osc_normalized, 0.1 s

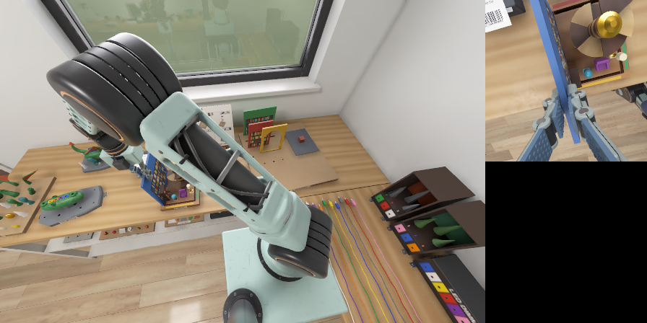R 376 450 1000, 0 0 -100, 0 -100 0, 7. Base. Head -10 55. Camera -9 123 1569, 56 -10 -82, -17 -99 0

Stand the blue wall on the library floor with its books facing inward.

[0.006, -0.004, -0.009, 0.000, 0.000, 0.000, 1.00, 0.000, 0.000, 0.000, 0.000, 0.000]
